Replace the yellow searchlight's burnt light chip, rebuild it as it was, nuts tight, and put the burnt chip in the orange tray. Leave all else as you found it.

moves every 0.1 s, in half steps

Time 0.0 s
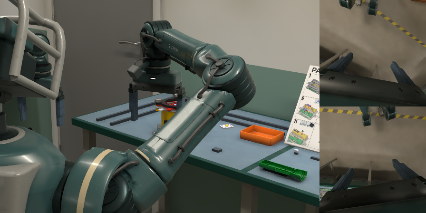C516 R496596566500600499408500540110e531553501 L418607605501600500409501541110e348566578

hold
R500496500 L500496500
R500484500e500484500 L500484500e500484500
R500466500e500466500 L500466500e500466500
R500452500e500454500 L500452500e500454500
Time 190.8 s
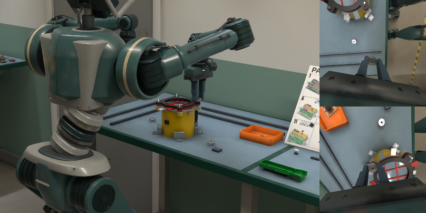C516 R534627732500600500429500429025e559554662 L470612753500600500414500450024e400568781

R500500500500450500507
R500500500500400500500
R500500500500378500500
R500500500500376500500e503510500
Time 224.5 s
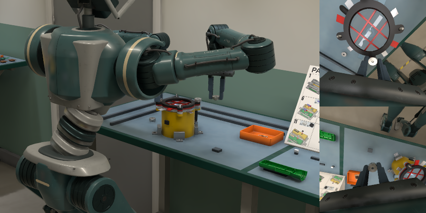C516 R546613688500600500404500527024e566562615 L499626730500600500468500405025e438576773

hold
hold
L500500500500450500510
L500500500500400500507
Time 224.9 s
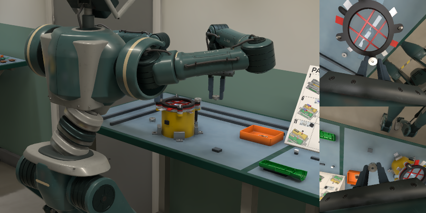C516 R546613688500600500404500527024e566562615 L499626730500600500478500403025e438576773

L500500500500376500500e501498502
L500500500500376500500
L500500500502376499500
L500500500502376499500e500498503
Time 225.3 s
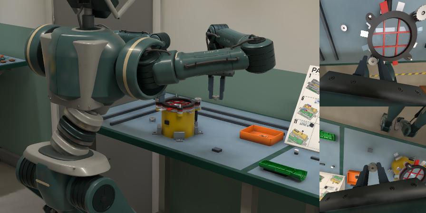C516 R546613688500600500404500527024e566562615 L499626730499600500562500421032e438576773

L500500500502374499500
L500500500499376498500e497492500
L500500500499378498500
L500500500500376500500
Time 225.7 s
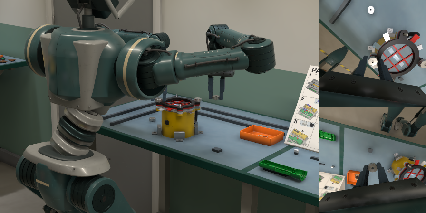C516 R546613688500600500404500527024e566562615 L499626730500600500600500499032e437575773

L500500500500374500500
L500500500500376500500
L500500500500376500500e502496499
L500500500500376500500
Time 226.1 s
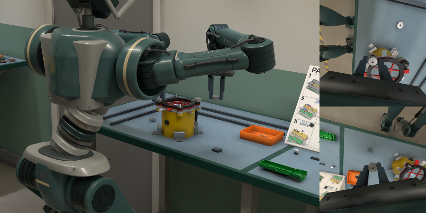C516 R546613688500600500404500527024e566562615 L499626730500600499563500578032e437575773

L500500500502376499500
L500500500502378499500e502492499
L500500500500376500500
L500500500500374500500
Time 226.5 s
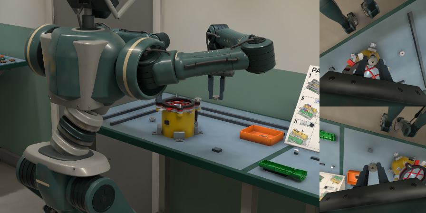C516 R546613688500600500404500527024e566562615 L499626730500600500478500598032e437574773

L500500500500376500500
L500500500499376498500
L500500500500376497500e500496500
L500500500502376499500
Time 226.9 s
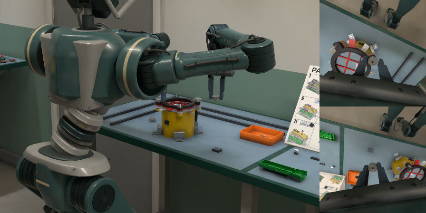C516 R546613688500600500404500527024e566561615 L499626730500600500410500543032e437574773

L500500500500376500500e503490497
R500502500 L500502500500392500468
L500498500500476500500
L500498500500566500500
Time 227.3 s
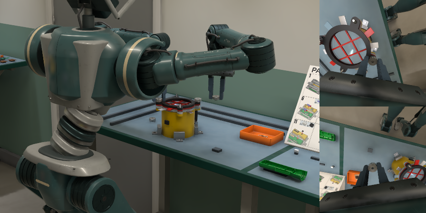C516 R546613688500600500404500527024e566562615 L499626730500600501401500483025e438573773

L500498500500614500500
L500498500498624501500
L500498500498624501500e500500500
L500498500498622501500
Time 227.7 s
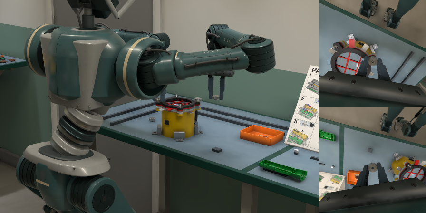C516 R546613688500600500404500527024e566561615 L499626730500600500422500563024e437574773

L500498500500624500500
L499498498500626500500
Re498500501 L499498498500626500500e500498500
L499498498501624502500
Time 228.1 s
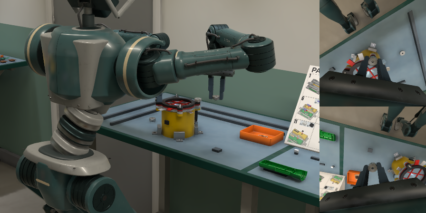C516 R546613688500600500404500527024e566561615 L499626730501600500501500600024e437575773

L500498500500624503500
L500498500500624503500
L500498500500624500500e502498499
L500498500500626500500
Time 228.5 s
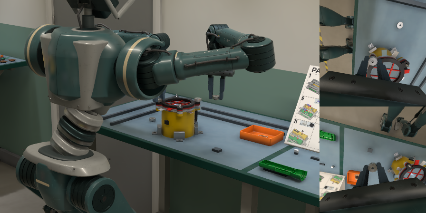C516 R546613688500600500404500527024e566561615 L499626730500600500579500561024e437575773

L500498500498624501500
L500498500498622501500
L500498500500624503500e500498500
L500498500501626502500
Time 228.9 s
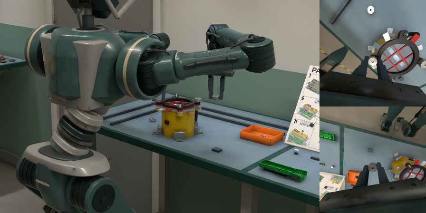C516 R546613688500600500404500527024e566561615 L499626730500600500597500476024e437576773

L500498500501624502500
L500498500501626502500
L500498497500626503500e503498500
L500498497500620503500
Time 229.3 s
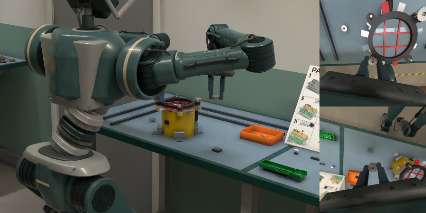C516 R546613688500600500404500527024e566561615 L499626730500600500553500415024e437576773

L500498497500594500500
L500498497499564498500
L500498497500548500500
L500498497500544500500
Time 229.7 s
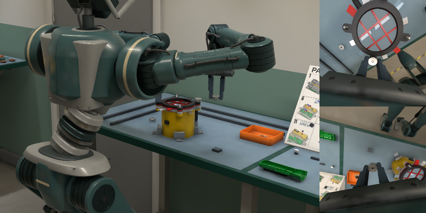C516 R546613688500600500404500527024e566561615 L499626730500600500493500400024e438576773

L500500500500492500500
hold
L498500501500484500500
hold
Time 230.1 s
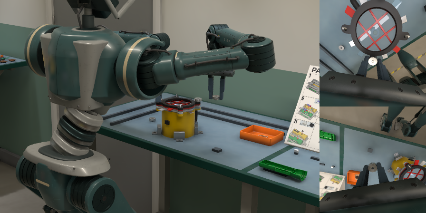C516 R546613688500600500404500527024e566561615 L499626730500600500495500400024e438577773

hold
L500500503500496500510
L500500503500498500508
L498500501500498500500
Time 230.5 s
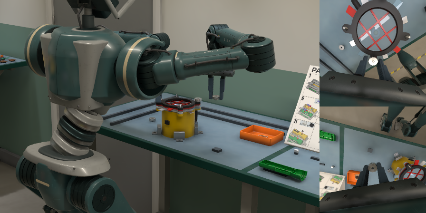C516 R546613688500600500404500527024e566561615 L499626730500600500496500400030e437577773

hold
L502498499
L502492499
L500484500
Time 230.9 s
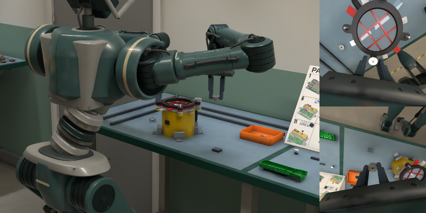C516 R546613688500600500404500527024e566561615 L499625730500600500496500400032e437576773

L500474500
L500468506500494500506
L498478523500470500500
R497500503500498500500 L493492542500444500500
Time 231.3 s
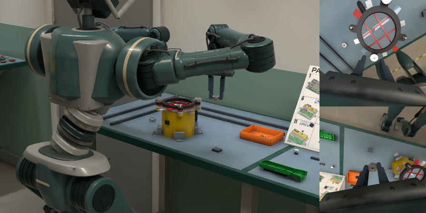C516 R546613688500600500404500527024e566561615 L499620732500600500505500400038e436574774

R483502514500490500500 L489500556500424500500e468496514
R468502530500480500500 L489500564500414500500e459492516
R449504548500468500500 L488500567500410500500
R434504561500460500500 L490500569500408500500
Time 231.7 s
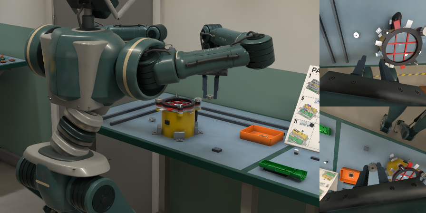C516 R540614694500600500401500513024e567560623 L496620744500600500560500420038e429573777

R423504567500454500500e497476602 L491498567502408499500
R418506571500450500500e491478607 L488502567503406500500
R424506569500452500500e484486602 L489506561500408500500
R434504558501460502500e479494588 L491514555500412500500
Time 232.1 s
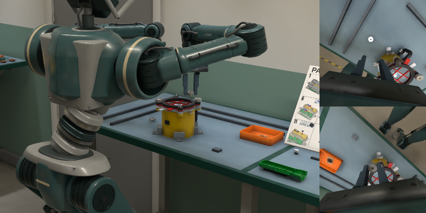C516 R524615708500600500402500479024e565556645 L494620758500600500597500475038e422573779

R449502545501470502500 L493524548500422500500
R468502530503480500500 L493540542502440499500
R483502514502488499500 L496574529500466500500
R495500504500496500500 L496600517
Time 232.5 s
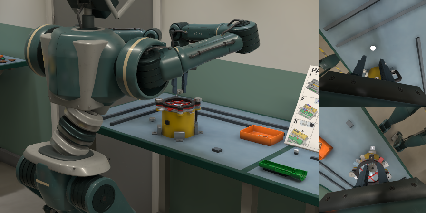C516 R515615715500600500407500463024e562555655 L493630767500600500598500519038e419578780

L498608507
L498596501e502538496
R500500500 L502576499
L502550499
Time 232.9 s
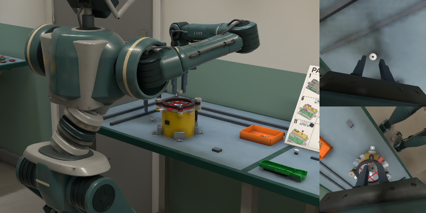C516 R516615715500600500407500463024e562555655 L493650768500600499598501520038e419586779

L500526500
L500506500
hold
hold
R502502499 L500502500
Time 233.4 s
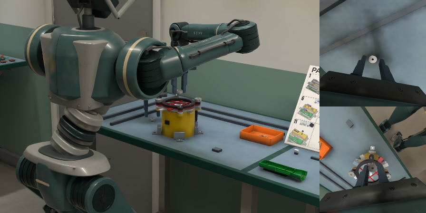C516 R516615715500600500407500463024e562555655 L493653768500600500598500519038e419588779

R505512491 L500512500
R508522485 L500522500
R507528489 L500518500
R503528495
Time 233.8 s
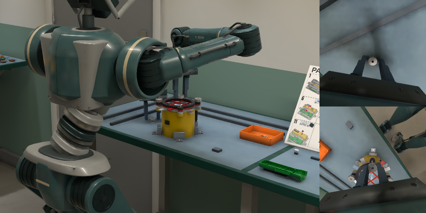C516 R517620713500600500407500463024e563557653 L493656768500600500598500520038e419590778

R502526499 L500500500502500499500
R500522500
R500512500
R500504500 L500500500
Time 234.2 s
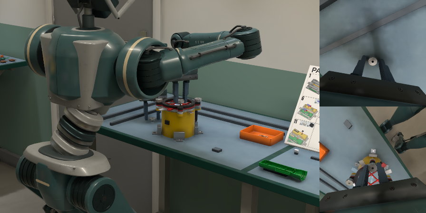C516 R517623713500600500407500463024e564560653 L493656768500600500598500520038e419590778

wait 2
R500502500
R500506500
R500508500
R500510500
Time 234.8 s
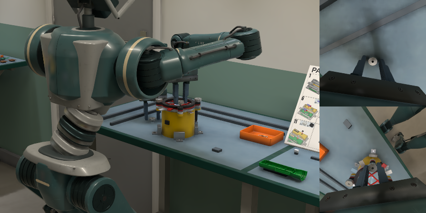C516 R517624713500600500407500463024e564560653 L493656768500600500598500520038e419590778

R500510500
R500512500
R500508500
hold
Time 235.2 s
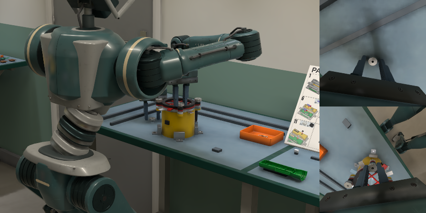C516 R517626713500600500407500463024e564561654 L493656768500600500598500520038e419590778

hold
R500502500500548500508e497492503
R500500500500596500500
R500500500500618500500
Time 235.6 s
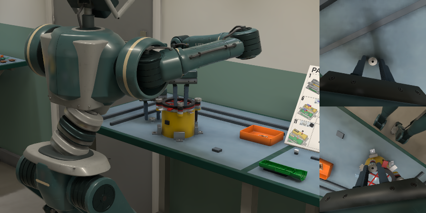C516 R517626713500600500400500506024e564560654 L493656768500600500598500520038e419590778

R500500500501618502500e496488501
R500500500501618502500
R498500501501616502500
R498500501500618503500e496488501
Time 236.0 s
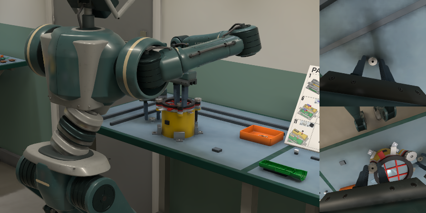C516 R517626713500600500438500579025e563558654 L493656768500600500598500520038e419590778

R498500501500618503500
R498500501501620502500
R500500503500620500500e495486504
R501500502500620500500
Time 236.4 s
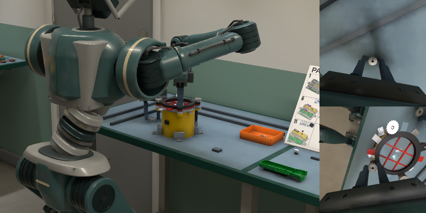C516 R517626713500600500520500598025e562555654 L493656768500600500598500520038e419590778

R501500502501620502500
R501500502501618502500e494484500
R501500502500618500500
R501500502500620500500
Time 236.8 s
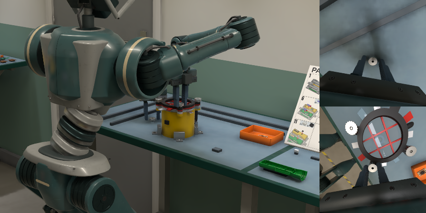C516 R517626713500600500587500550025e561552654 L493656768500600500598500520038e419590778

R501500502500620500500
R501500502500620500500e493480501
R501500502500618500500
R501500502500618500500
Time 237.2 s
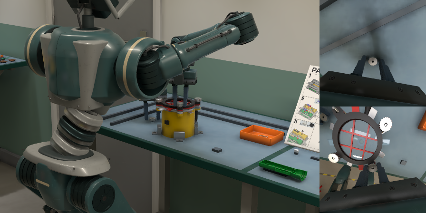C516 R517627713500600500594500467025e560549654 L493656768500600500598500520038e419590778

R501500502500620500500
R501500502500620500500e491478502
R501500502501618502500
R501500502501618502500
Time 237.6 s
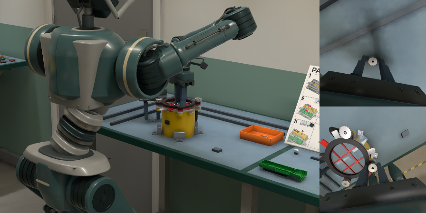C516 R517627713500600500536500407025e558545655 L493656768500600500598500520038e419589778

R500500500500618500500e487476503
R500500500498618501500
R500500500498610501500
R500500500500572500500
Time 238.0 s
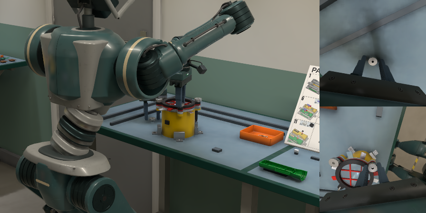C516 R517627713500600500458500409025e556541655 L493656768500600500598500520038e419590778

R500500500500528500500
hold
hold
R500500500500450500510 L500500500500500500462
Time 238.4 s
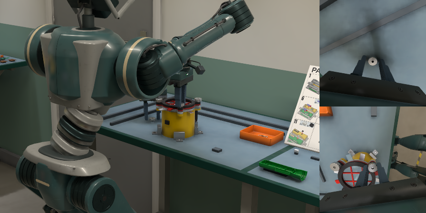C516 R517627713500600500456500410026e556540655 L493656768500600500598500520037e419590778

R500500500500400500507e509516498
R502500499500378500500
R500500500502378499500
R500500500502376499500
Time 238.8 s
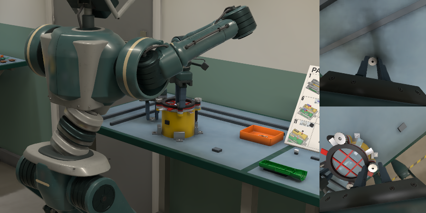C516 R517627713500600500529500404032e558544655 L493656768500600500598500520024e419590778

R500500500500376497500e508518501
R500500500499376498500
R500500500500374500500 L500496500
R502502499500376500500e507518496 L500478500
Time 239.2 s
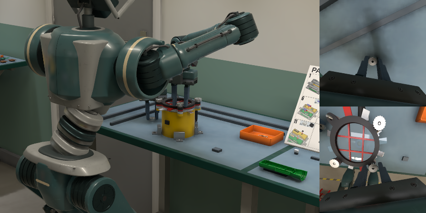C516 R517627713500600500597500474032e560549655 L493656768500600500598500519024e419589778

R502500499502376499500 L500456500500496500500
R500500500502376499500 L500450500500472500500
R500500500500376500500e504512499 L500456500500444500500
R500500500499376498500 L500460500500424500500
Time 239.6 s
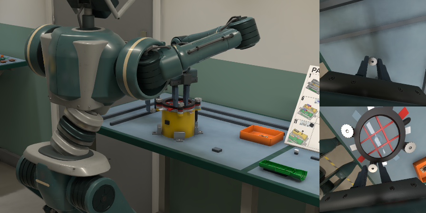C516 R517627713500600500586500551032e561552654 L493647768500600500592500539024e418586779

R500500500499376498500 L500462500500416500500e501484502
R500500500500376500500 L500464500500412500500e501484502
R501500502500376500500 L500464500500410500500e501484502
R500500500500376500500 L500464500500410500500e501484502
